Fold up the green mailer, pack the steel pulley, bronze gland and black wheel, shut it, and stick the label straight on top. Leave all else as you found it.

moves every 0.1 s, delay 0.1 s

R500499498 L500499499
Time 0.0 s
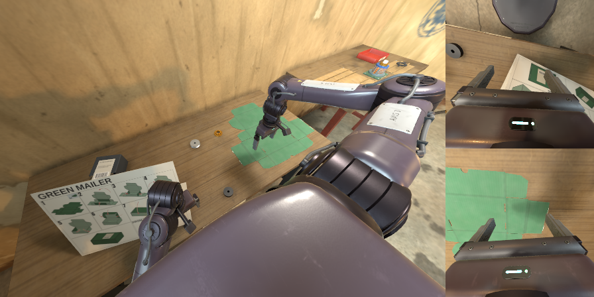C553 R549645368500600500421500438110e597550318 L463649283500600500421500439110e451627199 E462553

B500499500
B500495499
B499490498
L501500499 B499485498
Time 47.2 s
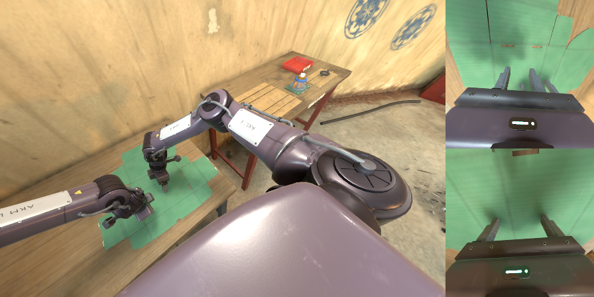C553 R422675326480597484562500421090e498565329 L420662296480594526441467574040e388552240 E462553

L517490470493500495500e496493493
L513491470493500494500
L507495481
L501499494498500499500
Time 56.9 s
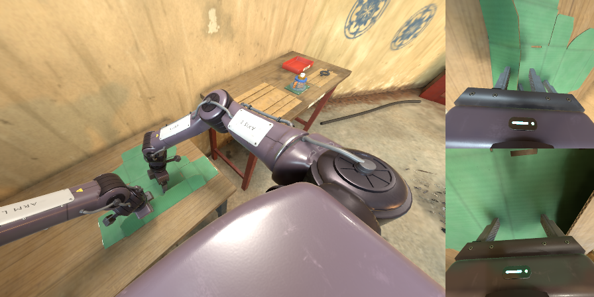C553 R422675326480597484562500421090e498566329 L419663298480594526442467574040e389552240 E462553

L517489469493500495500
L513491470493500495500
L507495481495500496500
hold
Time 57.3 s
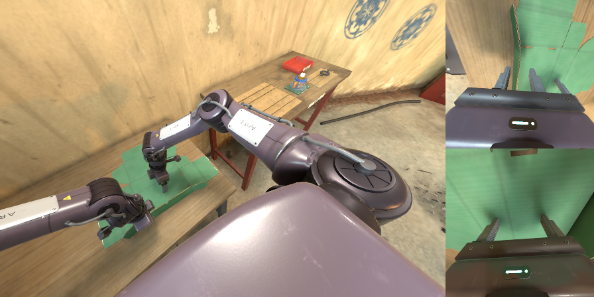C553 R422675326480597484562500421090e498565329 L426658285486597518440477576040e386548236 E462553

hold
hold
L497498483498500499538
L494496465496500497500
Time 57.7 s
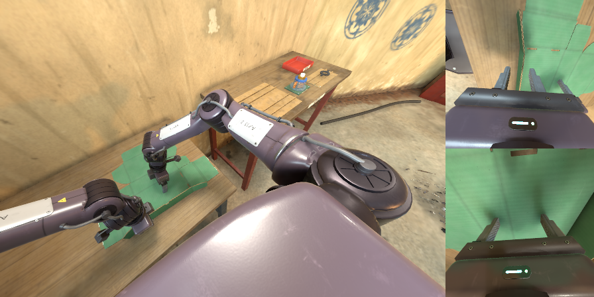C553 R422675326480597484562500421090e498565329 L427657284487598516439479577040e386548235 E462553

L491500456495501496500
L491506454495501496500e485508459
L490512457495500496500e486518454
L489518462495500497500e491522457
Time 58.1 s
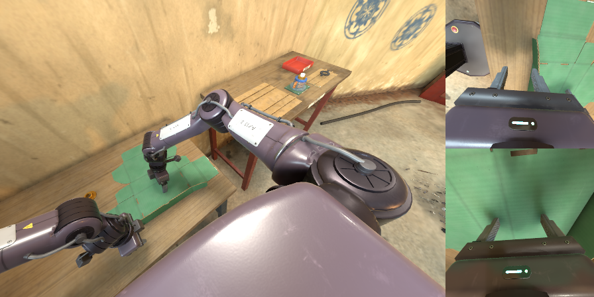C553 R422675326480597484562500421090e498565329 L424657266492599510439487578059e380548220 E462553

L487530479497501498500e497526472
L484538499e501526490
L479530513e503517503
L475516522
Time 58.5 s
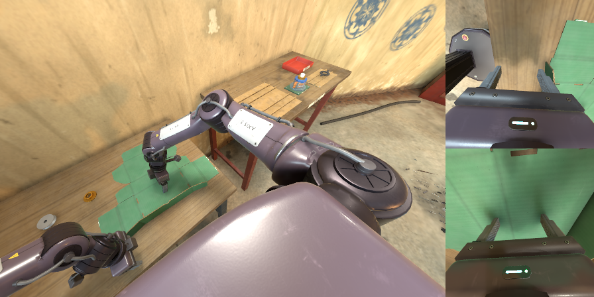C553 R422675326480597484562500421090e498566330 L418670257496600506440493579078e378559208 E462553

L478506528
L484501531
L494500534
L504500535
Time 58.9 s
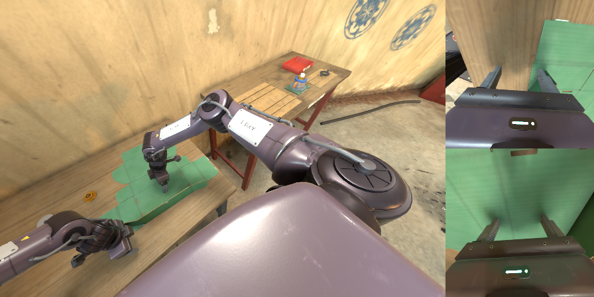C553 R422675326480597484562500421090e498565329 L409674268496600506440493579078e379561213 E462553

L513500531
L519498526
L523495521e510501526
L525492517e510499524
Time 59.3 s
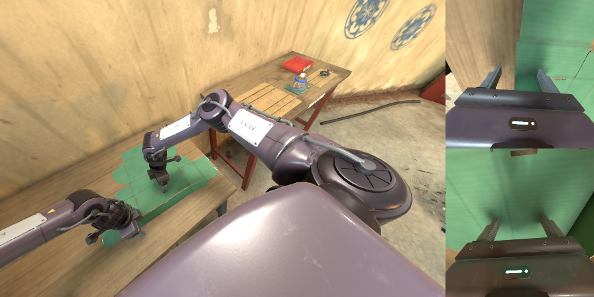C553 R422675326480597484562500421090e498565329 L413674281496600506439493579078e383563225 E462553

L527494511e509500520
L528497505
L528498498
L526499492
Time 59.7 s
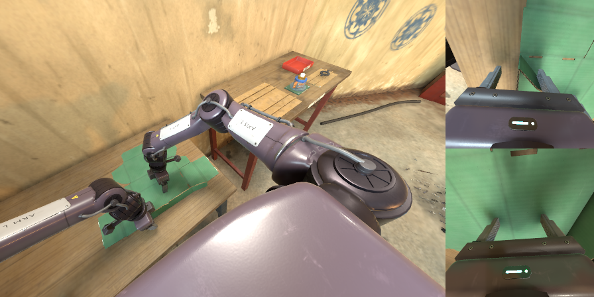C553 R422675326480597484562500421090e498566329 L425671286496600506439493579078e386564234 E462553

L516500494
L505501498
hold
hold
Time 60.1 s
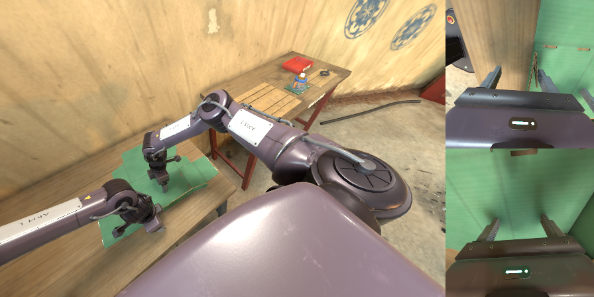C553 R422675326480597484562500421090e498566329 L432671284496600506439493579078e388565236 E462553

hold
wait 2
L497499501
L485496504
L473492507
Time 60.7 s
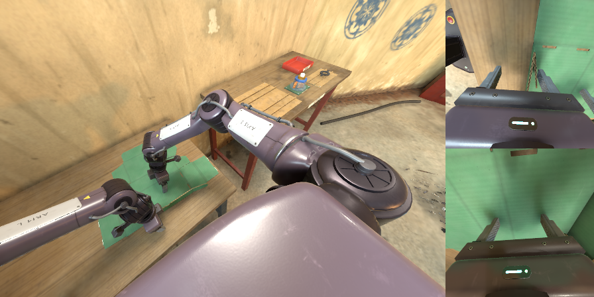C553 R422675326480597484562500421090e498566329 L431671284496600506440493579078e388565236 E462553

L471487504
L476484501
L479486510
L481491521
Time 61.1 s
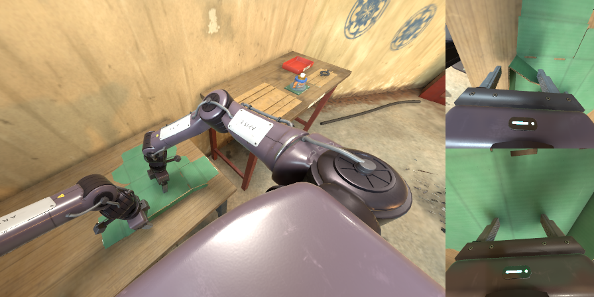C553 R422675326480597484562500421090e498566329 L420665286496600506440493579078e384561231 E462553

L488496517
L496496506
L501479499e498487498
L502463497e497478496
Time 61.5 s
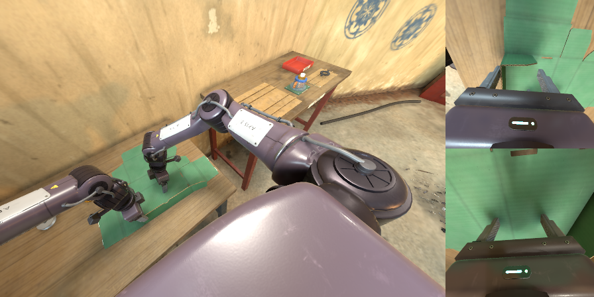C553 R422675326480597484562500421090e498565329 L415661291496600505440493579078e385559231 E462553

L502473498
L500492499
hold
hold
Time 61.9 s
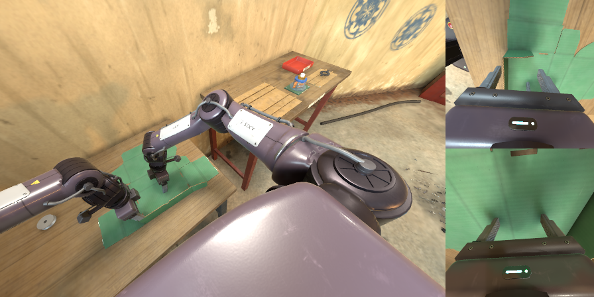C553 R422675326480597484562500421090e498566329 L416652290496600506440493579078e383553230 E462553

L483499505499484499482
L465498510498468497500
L458498512498464496500
L459499511498464497479
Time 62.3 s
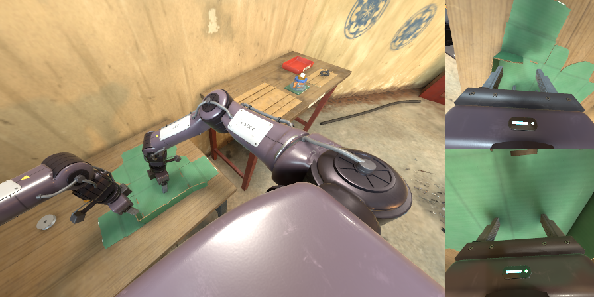C553 R422675326480597484562500421090e498566329 L406651293497600503418496557064e383554229 E462553

L463503513498464497500
L468509515499464496500e505508510
L472514517500464496500
L475518517501464496500
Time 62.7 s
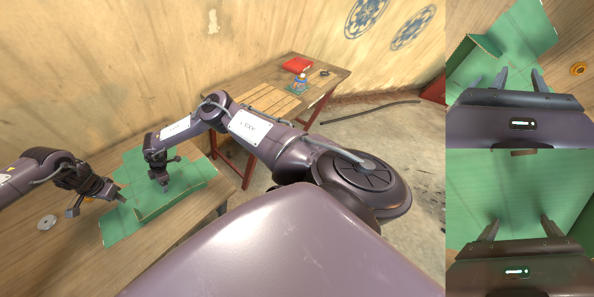C553 R422676326480597484562500421090e498566329 L391654299502600500400502505050e384558230 E462553

L477521517501464496500
L477522518501465496500
L481526517501470497500
L486530513501477498500
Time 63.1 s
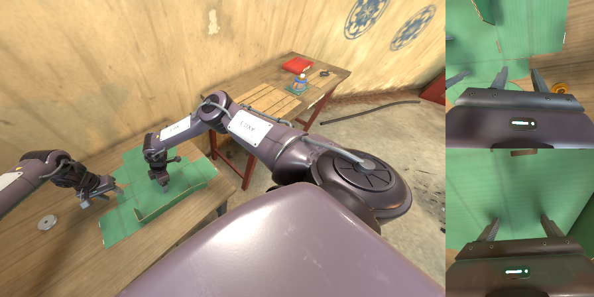C553 R422676326480597484562500421090e498566329 L381664307508600504412509453050e388566236 E462553

L493529508501487499500
L499524504
L501518502
L501513501
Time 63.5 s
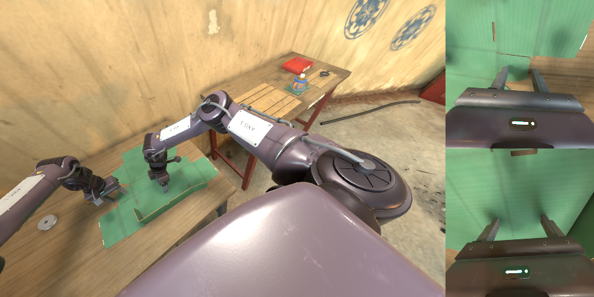C553 R422676326480597484562500421090e498566329 L378676310509599506422511439050e395574243 E462553

L501507500
L500506500
hold
hold
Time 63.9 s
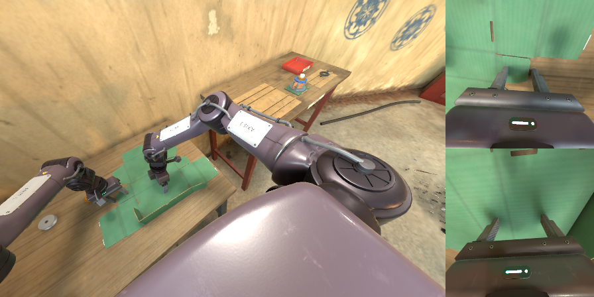C553 R422677326480597484562500421090e497566329 L378677310508600506421510439050e396575245 E462553

L503505502
L506504504
R501514496 L509503507
R499514495 L512501508
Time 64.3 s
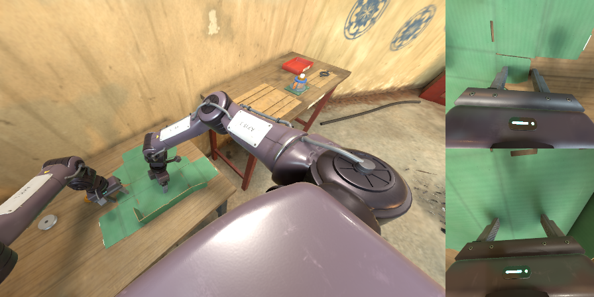C553 R422677326480597484562500421090e497566329 L378677311507600505422508439052e397575245 E462553

L510499507
L508496505
L508493505
L508491505
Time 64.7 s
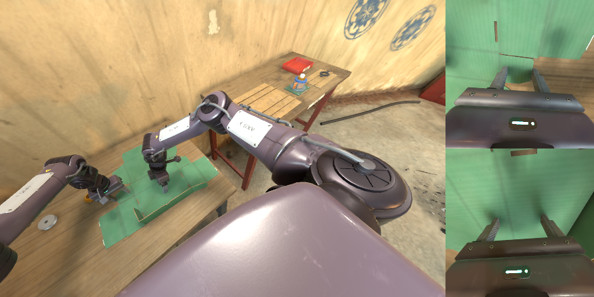C553 R422676326481597485562500421090e497566328 L380676311506600505421508439052e397575245 E462553

L509489506503500496500
L510487506504500494500
L511485507505501492500
L512485508506501491500
